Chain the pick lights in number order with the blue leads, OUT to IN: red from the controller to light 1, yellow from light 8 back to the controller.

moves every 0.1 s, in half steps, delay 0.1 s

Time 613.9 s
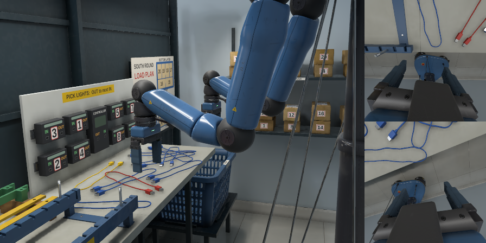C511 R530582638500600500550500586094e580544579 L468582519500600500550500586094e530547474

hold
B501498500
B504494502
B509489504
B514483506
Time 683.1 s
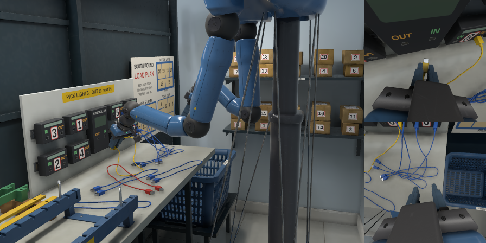C511 R498576704450586504509500600034e575564650 L419595645451577541564500577015e510561572

L523466516500464500500
L516466518500464500500
L508468519500464500500
L491476520500474500500
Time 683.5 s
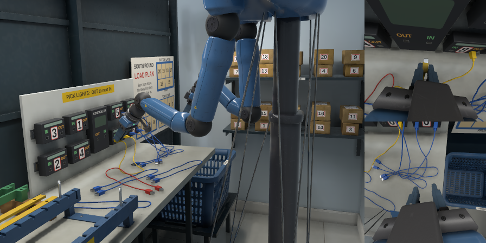C511 R498576704450586504509500600034e575564650 L422588649441577526540500591015e511560577

L479488516500486500500
L478496510
L486498504
hold
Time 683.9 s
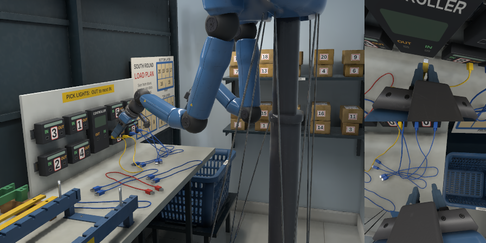C511 R498576704450586504509500600034e575564650 L418586651440577522535500594015e508558581

L500500500
L500500500
hold
hold
L491498504501498497500
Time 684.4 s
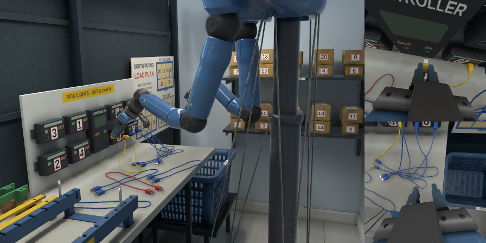C511 R498576704450586504509500600034e575564650 L418586651440577522535500594015e507558581

L481496508499498496500
L477496508
L477498508
L478498507
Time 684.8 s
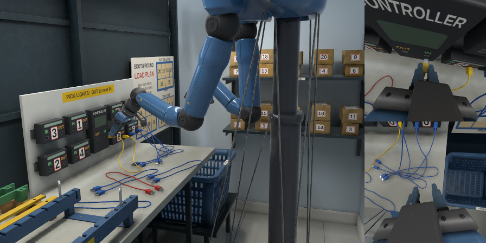C511 R498576704450586504509500600034e575564650 L414586653441578522534499594015e503555585

L483500506
L478502507501500504500
L472502509502500506500
L475502509
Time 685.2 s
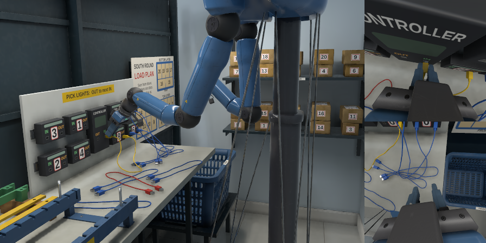C511 R499576704450586504509500600034e575564650 L412586654441578521534500594015e502554586

L477502508
hold
hold
L494500502501500502500
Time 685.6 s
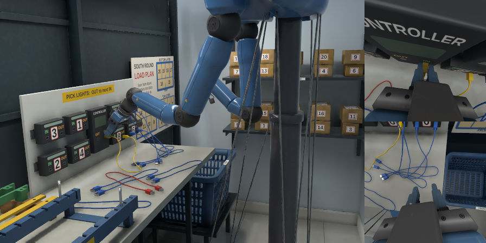C511 R499576704450586504509500600034e575564650 L411586654441578521534500594015e501554586

L502498499500500500500
L503498498499500498500
hold
hold
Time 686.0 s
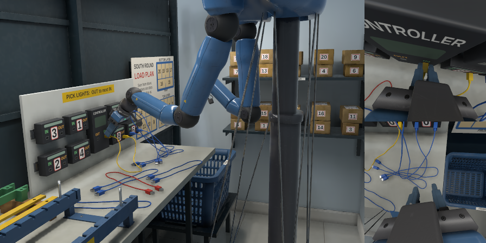C511 R498576705450586504509500600034e574564650 L410586654442578521534500594015e501554586

hold
hold
R487510480498486501500 L503498498500500500511
R475522461498470501500
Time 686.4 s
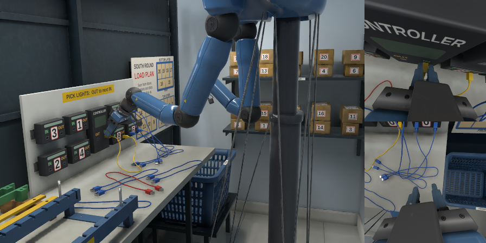C511 R498576704450586504509500600034e575564650 L410586654442578521534500594015e501554586

R471526455498464504500
R473524455498464504500
R474522457498464504500
R473522458498464504500 L504496499500500500508
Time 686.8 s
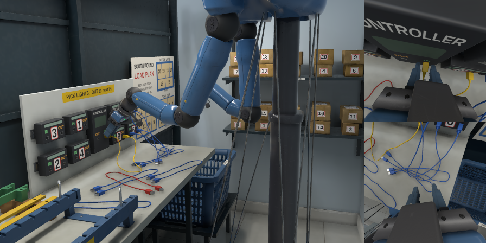C511 R492582694449585488480502598034e575564651 L411585654442578521534500594026e501554586

R474524460495464503500 L519476492
R475524461495464503500 L537456480500502500500
R477522460498466504500 L551452457499506496500
R478520459498466504500 L557460434498510494500
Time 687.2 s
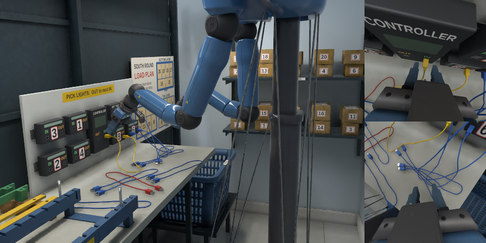C511 R485587685453584472454504589034e572564654 L417579651442579522536500593034e506557582

R478520459498466504500 L558466424497512495500
R477522460498464504500 L557470422496512493500
R478522462497464502500 L554472422496512493500
R478522462497466502500 L555472424496514493500
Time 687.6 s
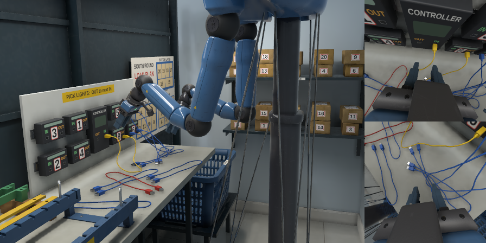C511 R481592677458582461435503576034e569565657 L428572636447581525543500591034e512561574

R478522462498466504500 L557470422495514492500
R478522462498464504500 L557470422495512492500
R480522463497464502500 L553474427496512493500
R478522462497466502500 L547478436497512495500
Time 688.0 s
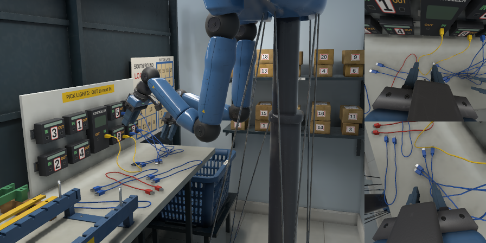C511 R475598668471580448415503552034e561564661 L442565618455585528553500585034e521564563

R478522462498466504500 L534482454498508494500
R478524462498464504500 L521488470498504497500
R478524462498466504500 L512494482499502498500
R477522465498466504500 L508498490499502498500
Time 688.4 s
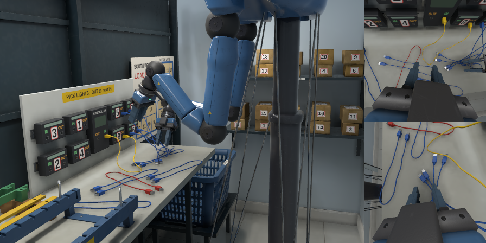C511 R471602660483579441405502530034e554563664 L448561609458586529557500582034e524564561

R480520470497472502500
R484516475497478502500
R491510482498486501500
R496506491500492500500
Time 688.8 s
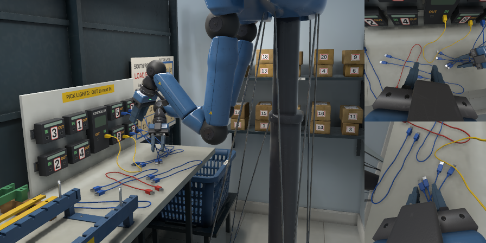C511 R466607653496577436400500507034e544561665 L449561607459587529558500582034e524564560

R498502497
hold
hold
hold
hold
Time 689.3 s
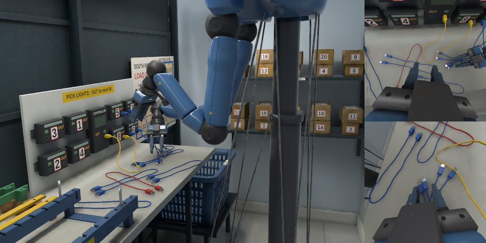C511 R466608652497577436400500505034e544561665 L449561607459587529558500582034e524564560

R491506508500496514506
R484514515500494526500
R483518514501494523500
R483522511501496516500
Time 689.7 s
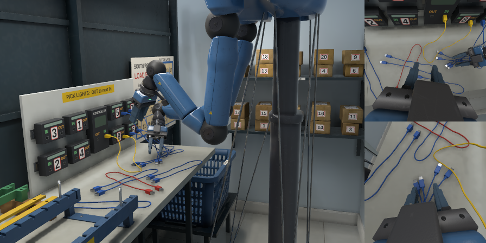C511 R463610654489576436401487501040e545561666 L449561607459587529558500582034e524564560

R490522507501498509500
R497520502501500504500
R503514501
R507510500
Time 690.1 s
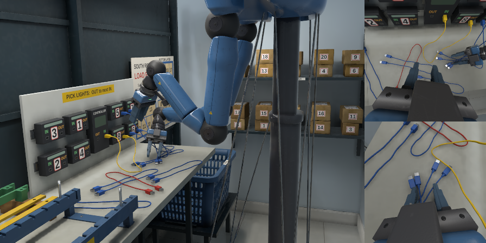C511 R462615655486575436402482500040e544561666 L449561607459587529558500582034e524564560

R516504499
R523502499
R529500500
R531500499
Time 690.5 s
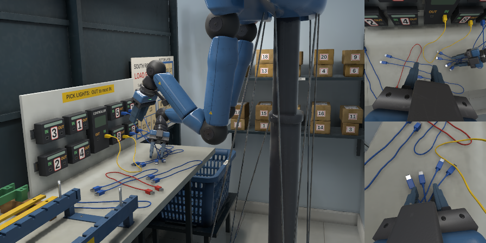C511 R466615655486576436402482500040e547562665 L449561607459587529558500582034e524564560

R523498499
R512492500499500498494
R503482498499502496500
R496476493500504493500
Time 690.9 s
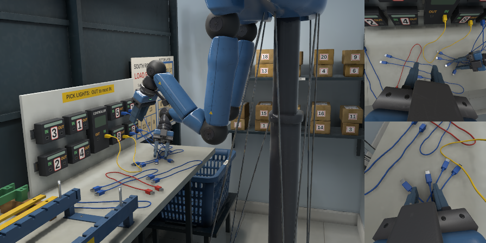C511 R470614655487575436401483501040e552563664 L449561607459587529558500582034e524564560

R491482487500508488500
R488490482498512482500
R488496482499514479500
R489498486499512484500
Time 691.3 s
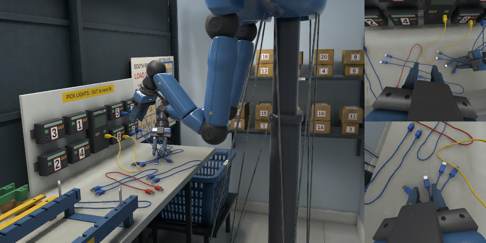C511 R468611652490576436401494508034e550563664 L449561607459587529558500582034e524564560

R495500492499506491500
R498500497
hold
R500498500
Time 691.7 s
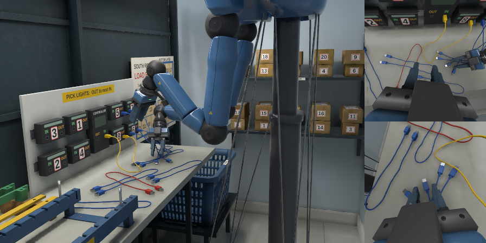C511 R466611650492577436401500512034e547562664 L449561607459587529558500582034e524564560

hold
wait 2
R500512493
R500524486
R501522487
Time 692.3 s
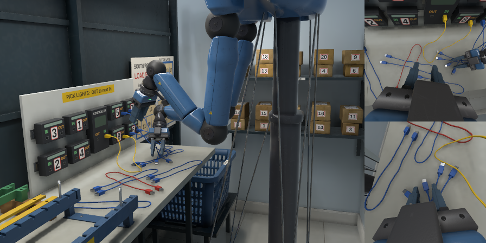C511 R466612650492577436401500512034e547562664 L449561607459587529558500582034e524564560

R501516490
hold
hold
R500500500500500500466
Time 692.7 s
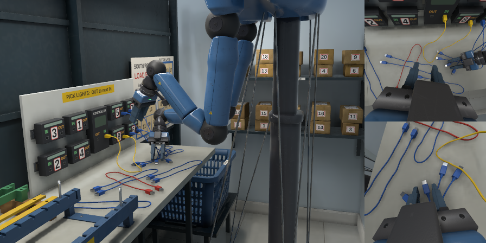C511 R466616648492577436401500512034e548562663 L449561607459587529558500582034e524564560

R500500500
hold
hold
hold
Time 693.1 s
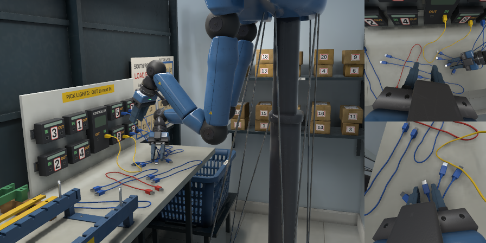C511 R466616648492577436401500512024e547562663 L449561607459587529558500582034e524564560

hold
hold
hold
R501466509500504500500
R501434516500510500500
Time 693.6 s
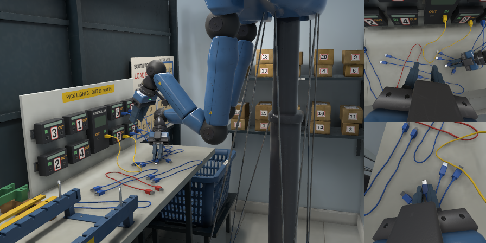C511 R466615648492577436401500512015e547562663 L449561607459587529558500582034e524564560

R500422514500520500500
R498422508498530501500
R498428504498534501500
R497438502498534501500
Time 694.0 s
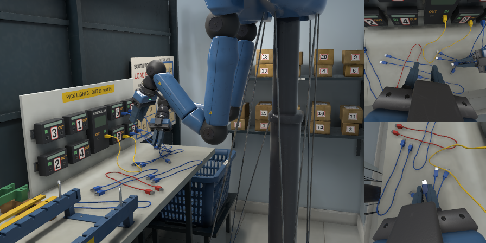C511 R466596651478577439406499533015e554563662 L449561607459587529558500582034e524564560

R491446504498536501500
R487450506498536501500
R483454506498534501500
R481458508499534503500
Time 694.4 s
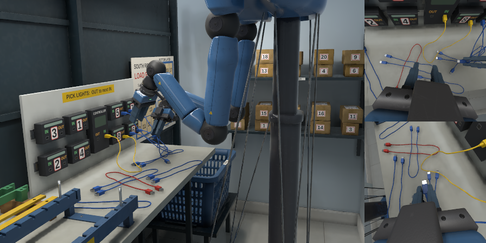C511 R464586652464576446416499554015e558564661 L449561607459587529558500582034e524564560

R479464511499536503500
R473468513498536501500
R468472513498536501500
R466478517499534503500
